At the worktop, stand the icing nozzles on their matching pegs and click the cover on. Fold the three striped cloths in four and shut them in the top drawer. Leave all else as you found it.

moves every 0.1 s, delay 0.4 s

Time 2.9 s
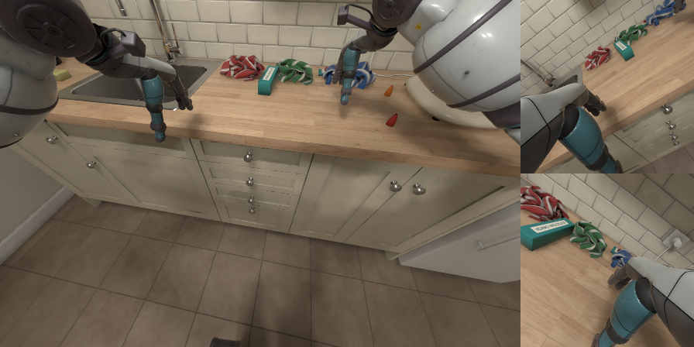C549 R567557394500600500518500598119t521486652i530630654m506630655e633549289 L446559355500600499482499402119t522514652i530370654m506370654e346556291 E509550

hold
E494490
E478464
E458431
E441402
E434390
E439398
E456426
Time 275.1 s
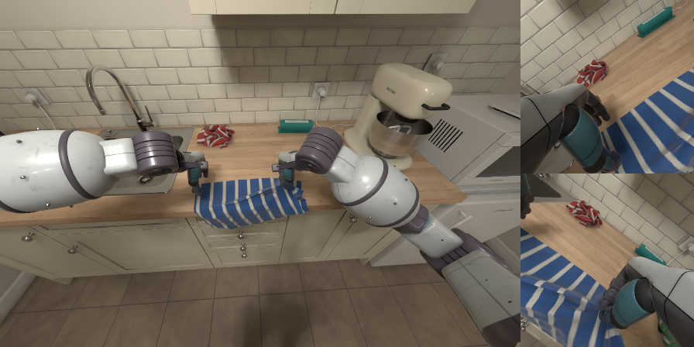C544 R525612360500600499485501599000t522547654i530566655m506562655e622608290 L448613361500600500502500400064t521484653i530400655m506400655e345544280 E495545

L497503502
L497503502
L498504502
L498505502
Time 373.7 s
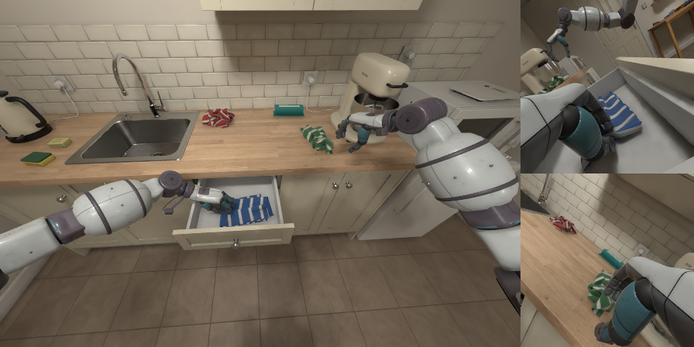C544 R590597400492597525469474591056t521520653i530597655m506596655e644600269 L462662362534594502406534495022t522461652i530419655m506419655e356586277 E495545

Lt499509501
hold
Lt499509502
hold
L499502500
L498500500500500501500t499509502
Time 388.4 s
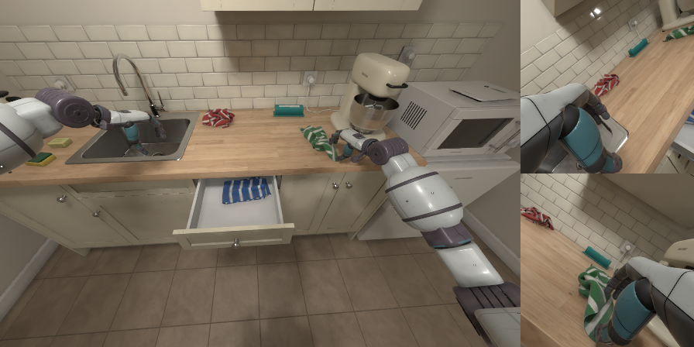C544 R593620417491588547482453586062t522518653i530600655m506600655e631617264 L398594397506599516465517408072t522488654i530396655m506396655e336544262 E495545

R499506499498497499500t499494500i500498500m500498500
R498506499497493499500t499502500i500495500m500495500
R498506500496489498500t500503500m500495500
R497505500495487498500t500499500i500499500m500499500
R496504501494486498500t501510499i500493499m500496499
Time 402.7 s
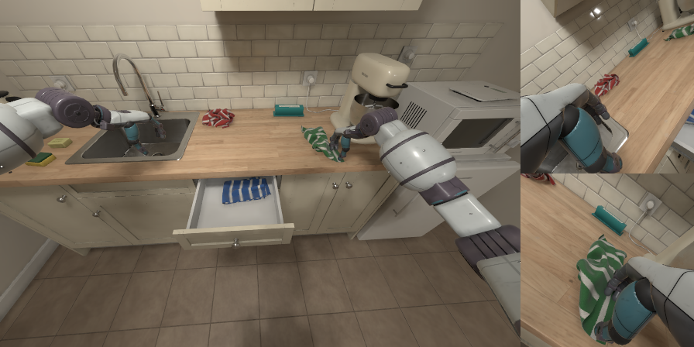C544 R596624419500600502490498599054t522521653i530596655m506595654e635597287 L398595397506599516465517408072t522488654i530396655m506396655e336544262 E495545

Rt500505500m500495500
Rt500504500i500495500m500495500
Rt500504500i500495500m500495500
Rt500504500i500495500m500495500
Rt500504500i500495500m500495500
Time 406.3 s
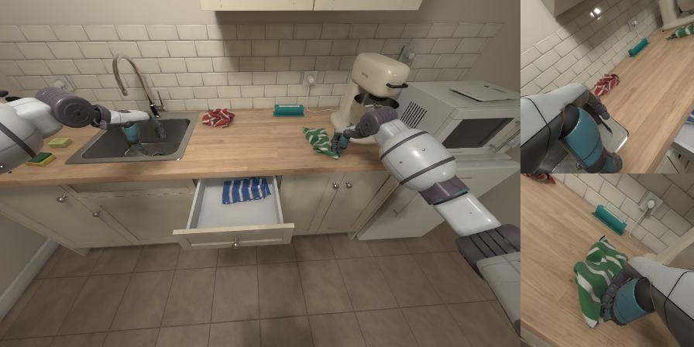C544 R596624419501600501490499599000t522551654i529575654m506564656e635597287 L398594397506599516465517408072t522488654i530396655m506396655e336544262 E495545

R499488500502497500500
R497486501503497501500
R495485502503497502500
R493484502503497501500
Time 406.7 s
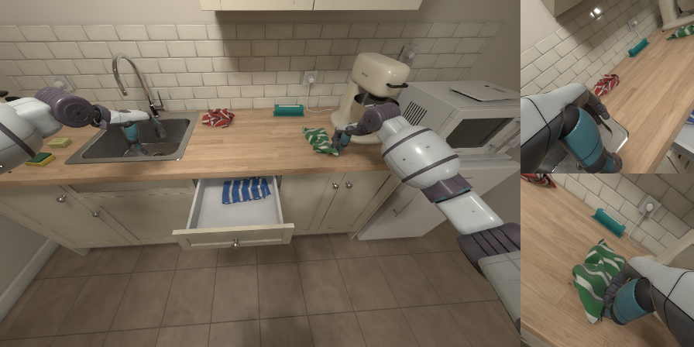C544 R596621419500600501489499599000t523553653i530574654m506565656e635595288 L397594397505599516465517408072t522488654i530396655m506396655e336544262 E495545

R490483502503496501500
R488482503504496501500
R487482504504496501500
R486481504503497501500
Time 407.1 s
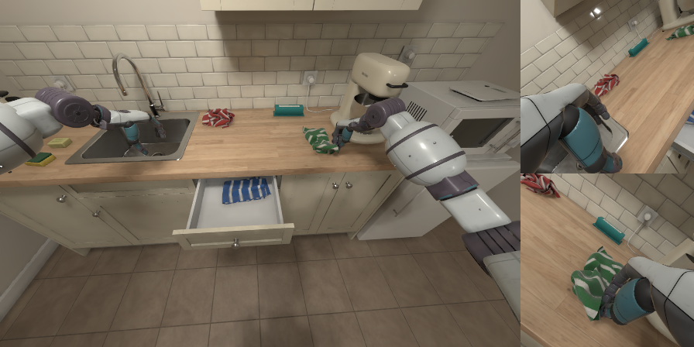C544 R594615419499600505484495599000t523553653i530574654m506565656e636593288 L397594397505599516465517408072t522488654i530396655m506396655e336544262 E495545

R485479505503497501500
R485479505503497501500
R485482504503497501500
R488485503503497501500
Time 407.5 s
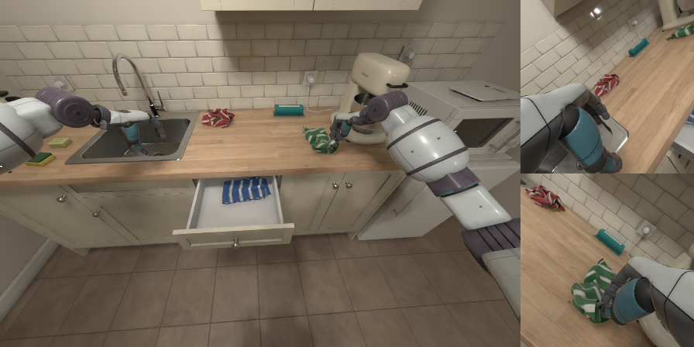C544 R590607421497599510479490597000t523553653i530574654m506565656e636592289 L398594397505599516465517408072t522488654i530396655m506396655e336544262 E495545

R492489503
R496495502
hold
hold
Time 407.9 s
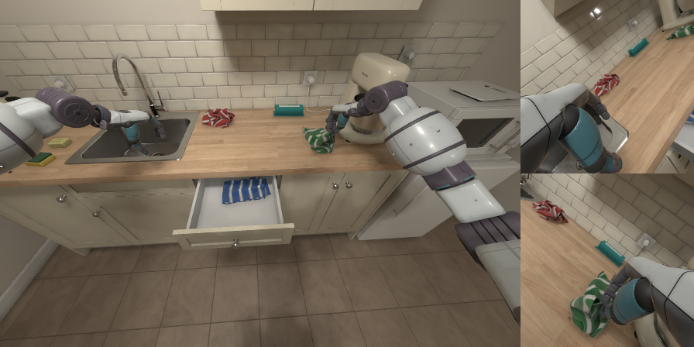C544 R583599423496599514475485596000t523553653i530574654m506565656e634591293 L398595397505599516465517408072t522488654i530396655m506396655e336544262 E495545

hold
hold
R497492500502499500500
R493483501503498501500
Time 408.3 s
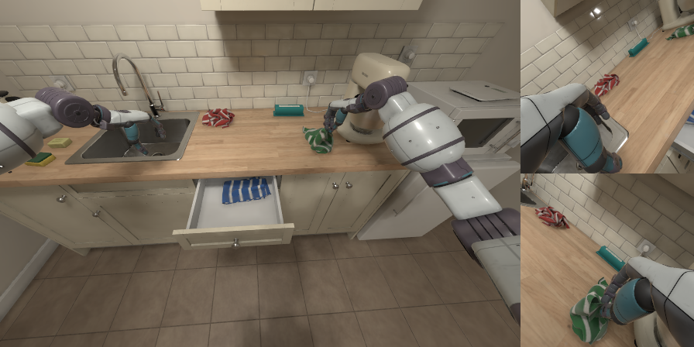C544 R581596424495599516474484595000t523553653i530574654m506565656e633591295 L398595397505599516465517408072t522488654i530396655m506396655e336544262 E495545

R489473501504496501500
R485469501504496502500
R483466502504496502500
R483467502505496502500
R483467501505496502500
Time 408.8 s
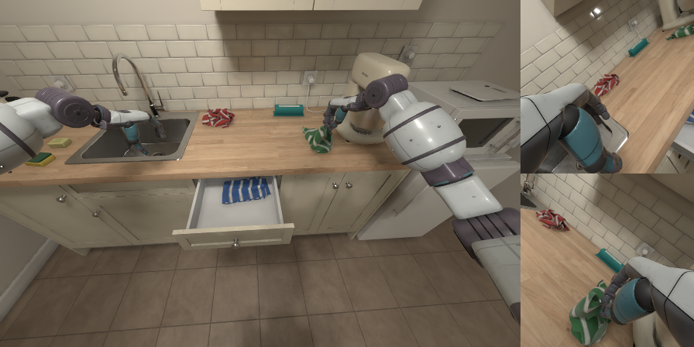C544 R579591424494598518472481594000t523553653i530574654m506565656e632590296 L397594397505599516465517408072t522488654i530396655m506396655e336544262 E495545

R482469500505495502500
R480469500505495502500
R479471499505496502500
R479471499505496502500
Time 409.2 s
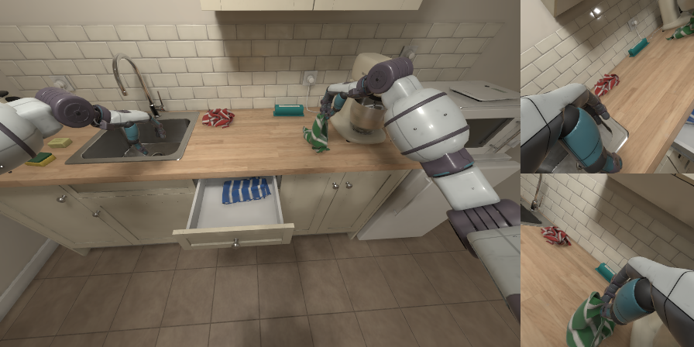C544 R573578425491597524467475591000t523553653i530574654m506565656e630587299 L397595397505599516465517408072t522488654i530396655m506396655e336544262 E495545

R479472498505496502500
R478472498504496502500
R477473497503497502500
R476473497502497502500
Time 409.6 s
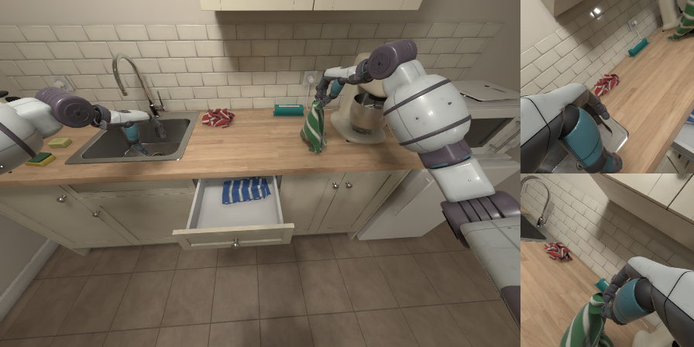C544 R563564425486594531462466586000t523553653i530574654m506565656e627584305 L397595397505599516465517408072t522488654i530396655m506396655e336544262 E495545

R475473497502497501500
R474473497503497501500
R473473496503497502500
R472473495502497502500
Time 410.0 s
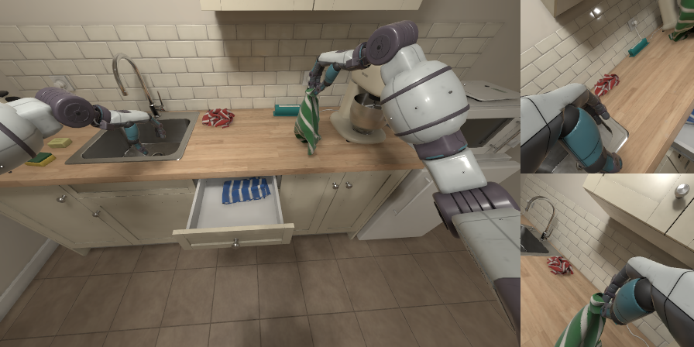C544 R554552425482592535458461582000t523553653i530574654m506565656e622582310 L397595397505599516465517408072t522488654i530396655m506396655e336544262 E495545

R472474495502498501500
R471475496502498501500e486488514
R470477496502497502500
R469478496503497502500
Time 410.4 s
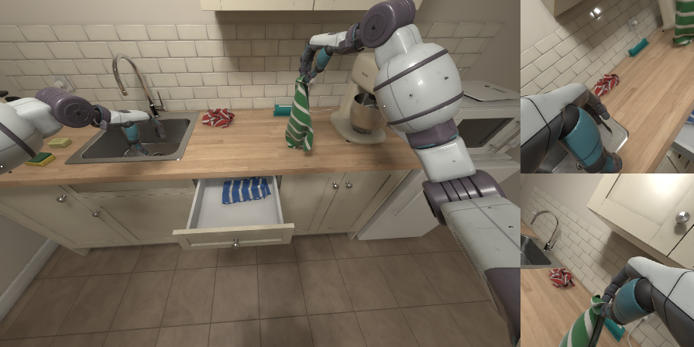C544 R542541424479590537456457579000t523553653i530574654m506565656e616578316 L397595397505599516465517408072t522488654i530396655m506396655e336544262 E495545

R469480496503497502500
R468483496502497501500
R468485496502498501500
R468489496502498501500
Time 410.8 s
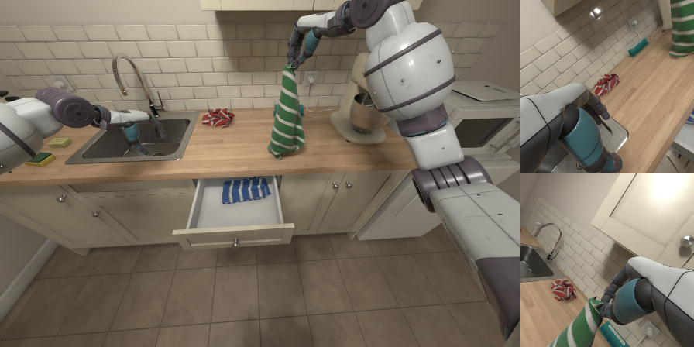C544 R530530422476589539454454576000t523553653i530574654m506565656e610573323 L397594397505599516465517408072t522488654i530396655m506396655e336544262 E495545

R468491496502497501500
R467491497501497501500
R467492497500497501500
R466492497500497500500
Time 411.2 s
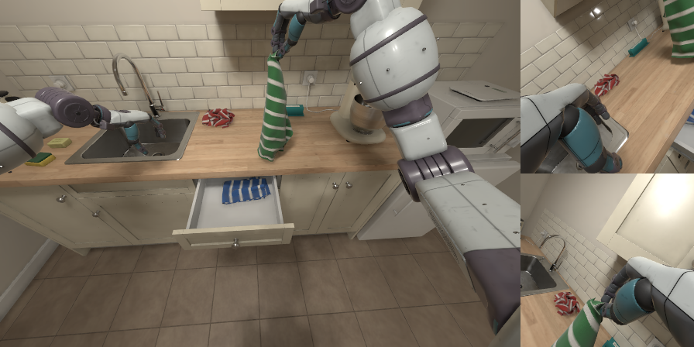C544 R516523421473587541452451573000t523553653i530574654m506565656e602570328 L398594397505599516465517408072t522488654i530396655m506396655e336544262 E495545

R465493497501497500500
R465493498501497500500
R465494498500497500500
R464494497500497500500
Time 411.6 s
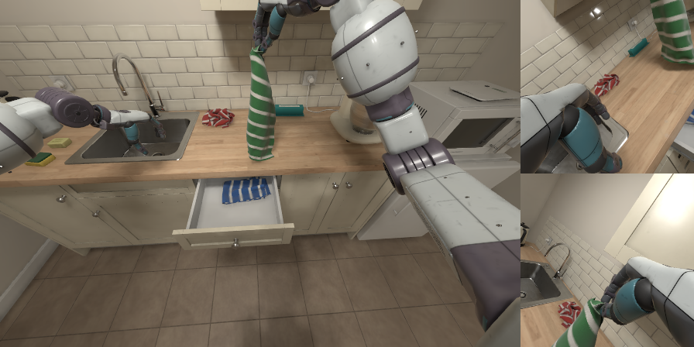C544 R504520420471587541450450570000t523553653i530574654m506565656e595569331 L397594397505599516465517408072t522488654i530396655m506396655e336544262 E495545

R462496497500497500500
R462495498
R462495498501498501500
R465498497501497500500
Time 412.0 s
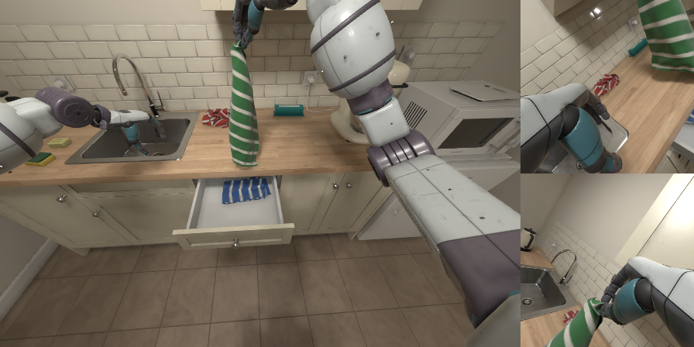C544 R487517419469587539446450568000t523553653i530574654m506565656e582565336 L397594397505599516465517408072t522488654i530396655m506396655e336544262 E495545

R469499498500497500500
R475498499
R482500499
R491500499
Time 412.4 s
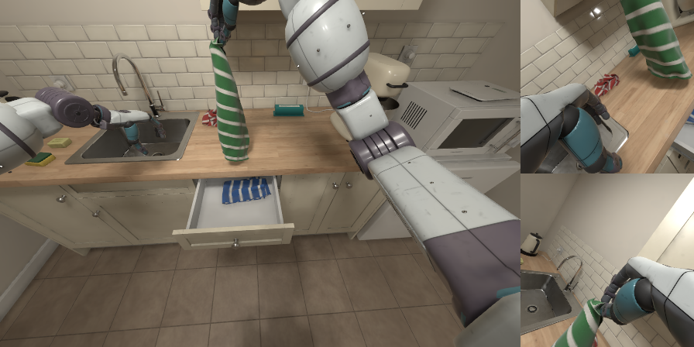C544 R471515419468586538444450566000t523553653i530574654m506565656e571562339 L398594397505599516465517408072t522488654i530396655m506396655e336544262 E495545

hold
hold
R501500500500499500500
hold
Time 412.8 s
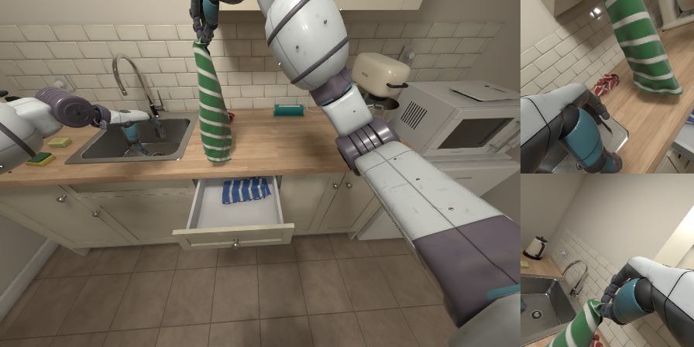C544 R461515418467587537442450565000t523553653i530574654m506565656e565560341 L398595397505599516465517408072t522488654i530396655m506396655e336544261 E495545

hold
hold
hold
hold
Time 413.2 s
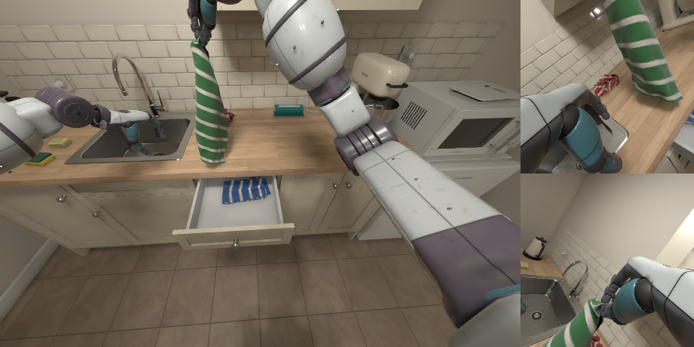C544 R461515418467587537442450564000t523553653i530574654m506565656e565560341 L397594397505599516465517408072t522488654i530396655m506396655e336544262 E495545

hold
hold
hold
hold
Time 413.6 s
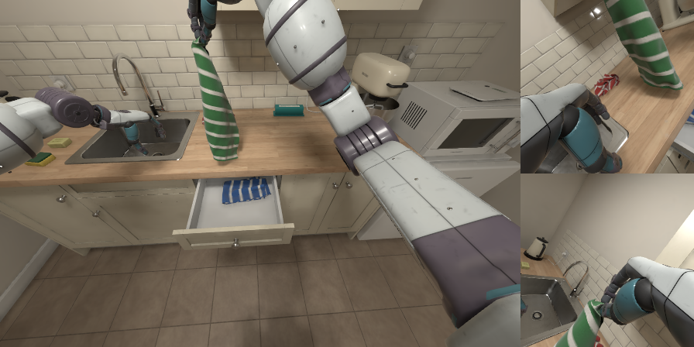C544 R461515418467587537442450564000t523553653i530574654m506565656e565560341 L398594397506599516465517408072t522488654i530396655m506396655e336544261 E495545

hold
hold
hold
hold
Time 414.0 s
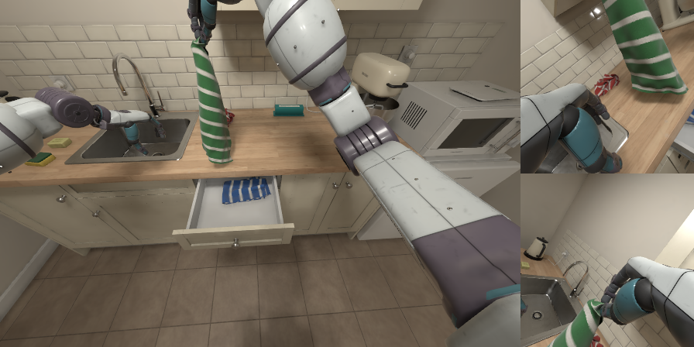C544 R461515418467587537442450564000t523553653i530574654m506565656e565560340 L397594397505599516465517408072t522488654i530396655m506396655e336544261 E495545

hold
hold
hold
hold
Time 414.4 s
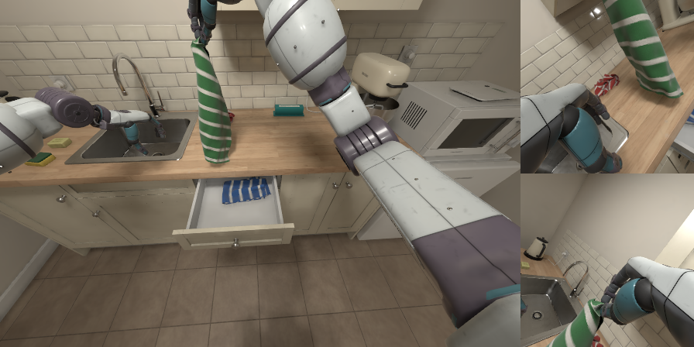C544 R461515418467587537442450564000t523553653i530574654m506565656e565560341 L397594397505599516465517408072t522488654i530396655m506396655e336544261 E495545

hold
hold
hold
hold
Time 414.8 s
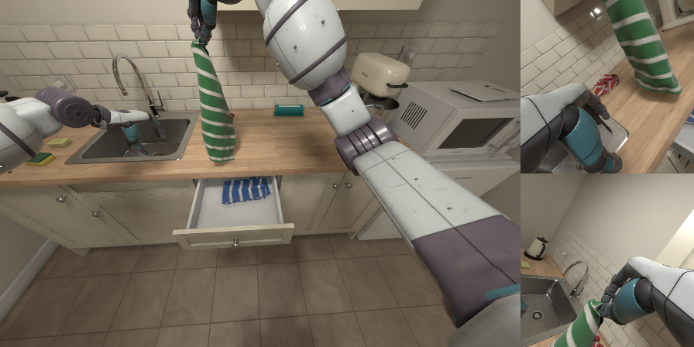C544 R461515418467587537442450564000t523553653i530574654m506565656e565560341 L397594397505599516465517408072t522488654i530396655m506396655e336544261 E495545

hold
hold
hold
hold
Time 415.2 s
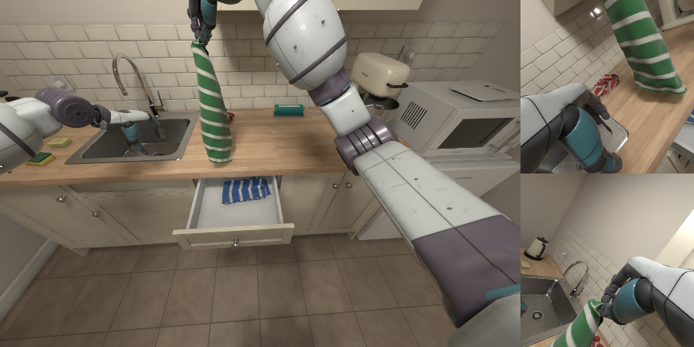C544 R461515418467587537442450564000t523553653i530574654m506565656e565560341 L397594397505599516465517408072t522488654i530396655m506396655e336544261 E495545

hold
hold
hold
hold
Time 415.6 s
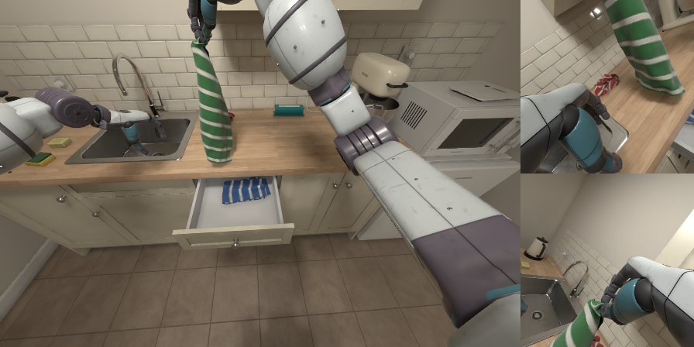C544 R461515418467587537442450564000t523553653i530574654m506565656e565560341 L397594397505599516465517408072t522488654i530396655m506396655e336544261 E495545

hold
hold
hold
hold
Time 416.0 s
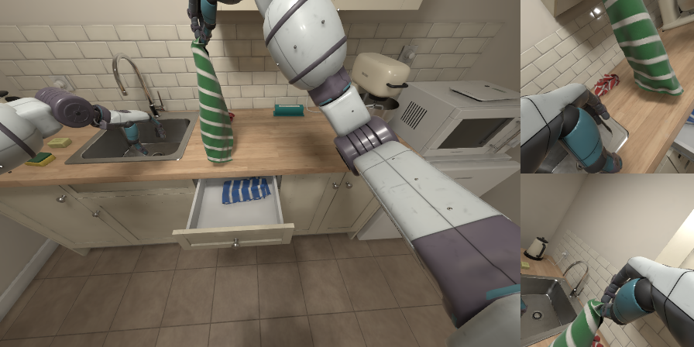C544 R461515418467587537442450564000t523553653i530574654m506565656e565560341 L397594397505599516465517408072t522488654i530396655m506396655e336544261 E495545

hold
hold
hold
hold
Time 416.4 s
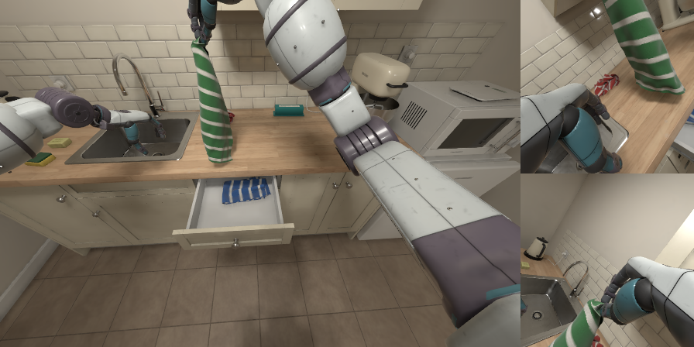C544 R461515418467587537442450564000t523553653i530574654m506565656e565560341 L398594397505599516465517408072t522488654i530396655m506396655e336544261 E495545

hold
hold
hold
hold
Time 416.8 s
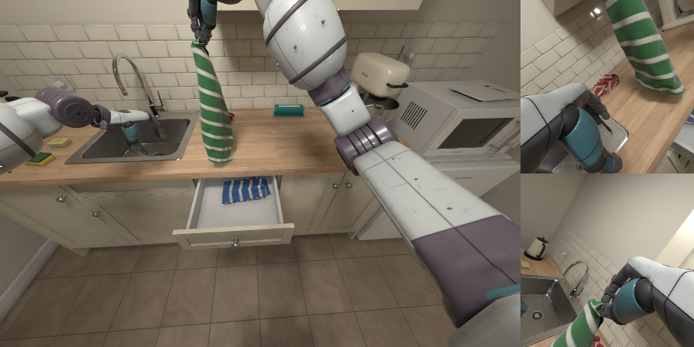C544 R461515418467587537442450564000t523553653i530574654m506565656e565560341 L397594397505599516465517408072t522488654i530396655m506396655e336544261 E495545

hold
hold
hold
hold
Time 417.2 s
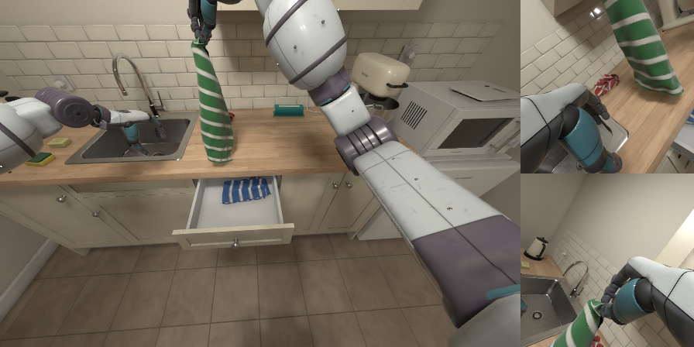C544 R461515418467587537442450564000t523553653i530574654m506565656e565560341 L397594397505599516465517408072t522488654i530396655m506396655e336544261 E495545

hold
hold
hold
hold
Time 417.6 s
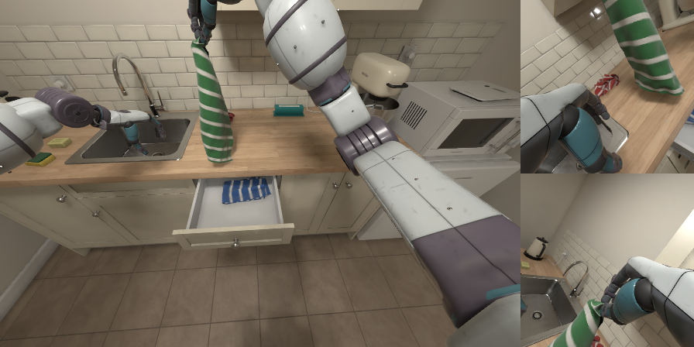C544 R461515418467587537442450564000t523553653i530574654m506565656e565560341 L397594397505599516465517408072t522488654i530396655m506396655e336544261 E495545

hold
R496500504500498500500
R492500508499496500500e496492502
R487500512499493499500e498483503
R485499514499491499500e499477504
R485500515499491499500e493480504
R486500515499491499500
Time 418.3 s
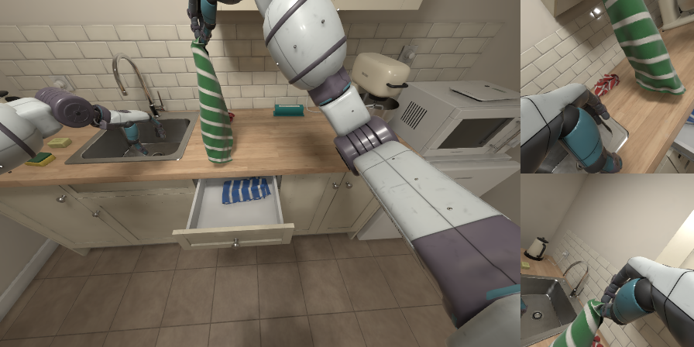C544 R460515419466587536440450563000t523553653i530574654m506565656e564559341 L397594397505599516465517408072t522488654i530396655m506396655e336544262 E495545

R486500515499490499500
R486500514499490499500
R485502514499490499500
R485501514499490498500
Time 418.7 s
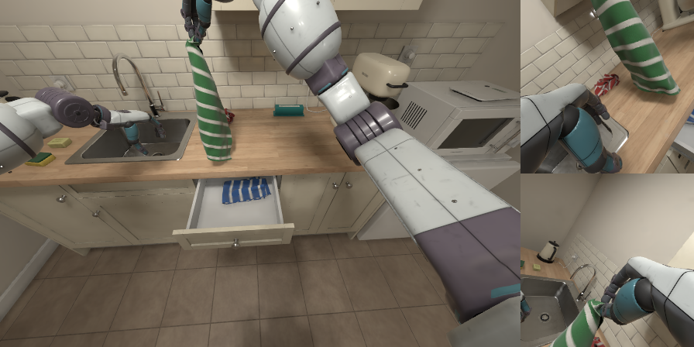C544 R455515424464588531433453557000t523553653i530574654m506565656e563552342 L397595397505599516465517408072t522488654i530396655m506396655e336544262 E495545

R486502514499490498500
R488503512499491498500
R493505507499493498500
R497506502499495497500
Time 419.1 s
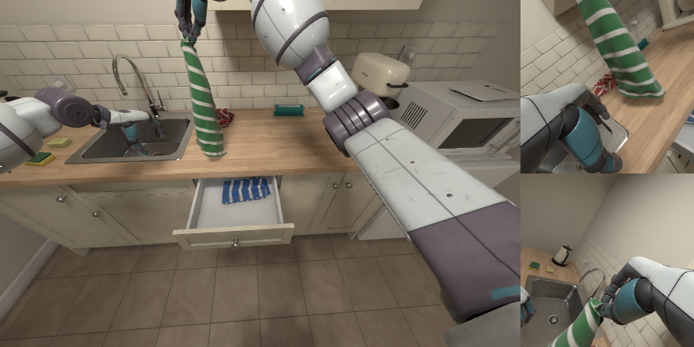C544 R449515430462589524424455548000t523553653i530574654m506565656e554546343 L398594397505599516465517408072t522488654i530396655m506396655e336544261 E495545

R501509496499497497500
R502512492499499498500
R503516487499500498500
R504518485499500497500
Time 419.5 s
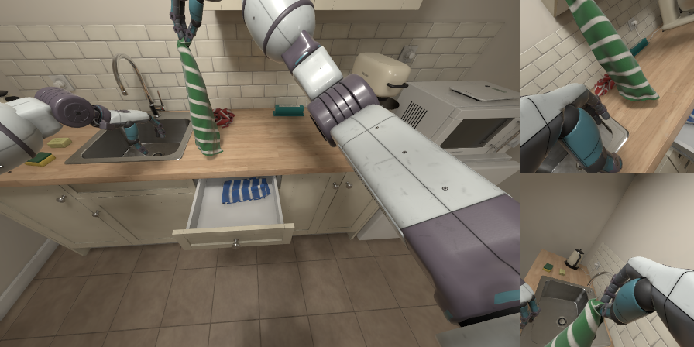C544 R444517435462591516417459537000t523553653i530574654m506565656e544538343 L398594397505599516465517408072t522488654i530396655m506396655e336544261 E495545

R505519482499499497500
R505520480499499498500
R505520480499499498500
R505520481498499497500e515516498
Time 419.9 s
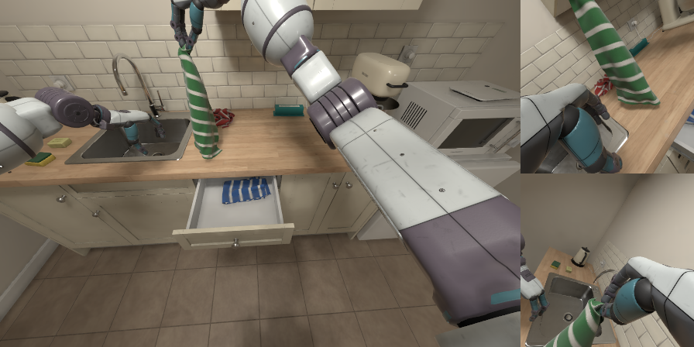C544 R445523430466593515415463536000t523553653i530574654m506565656e547544343 L397594397506599516465517408072t522488654i530396655m506396655e336544261 E495545

R505519482e515514498
R506518483498500498500
R506518484498501498500
R506516486499501498500
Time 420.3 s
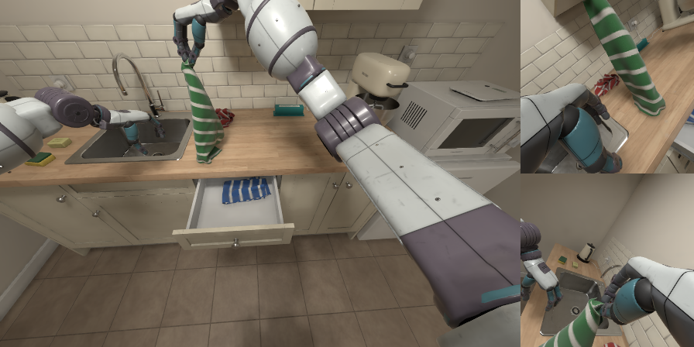C544 R446531422469594514413466536000t523553653i530574654m506565656e554553342 L397594397506599516465517408072t522488654i530396655m506396655e336544261 E495545

R504509490
hold
R500500500
hold
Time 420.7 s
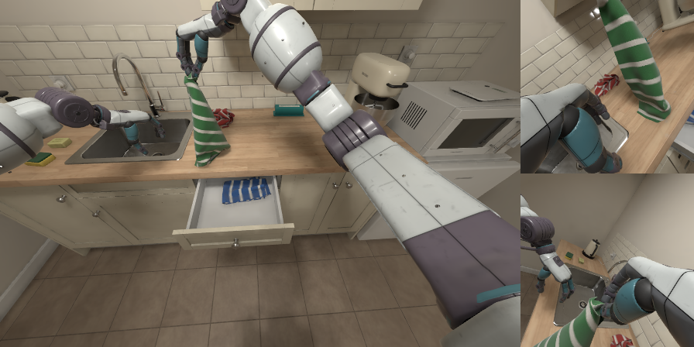C544 R449538416472595512412469537000t523553653i530574654m506565656e558558342 L397594397506599516465517408072t522488654i530396655m506396655e336544261 E495545

hold
hold
R504506494499501499500
R508513487499502499500
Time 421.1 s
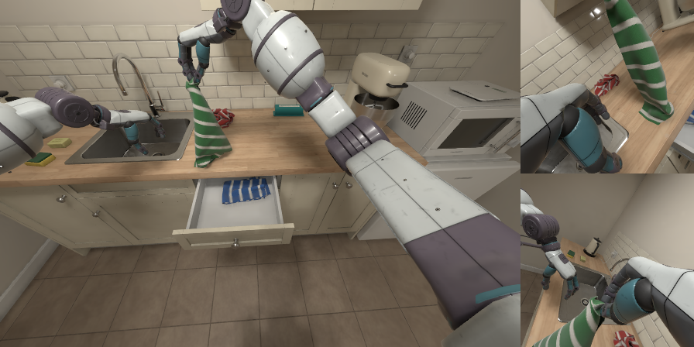C544 R450541414472595512412470537000t523553653i530574654m506565656e560561341 L397594397505599516465517408072t522488654i530396655m506396655e336544262 E495545

R511517484500502499500
R512516484500502499500
R512515485499502499500
R512515485498502498500
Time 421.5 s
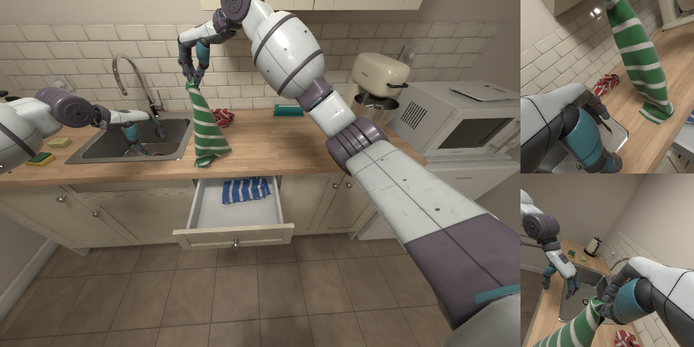C544 R450542413473596512412471538000t523553653i530574654m506565656e561561341 L398594397506599516465517408072t522488654i530396655m506396655e336544261 E495545

R513515486
R513515487499502499500
R514514488499502499500
R514513488499502498500
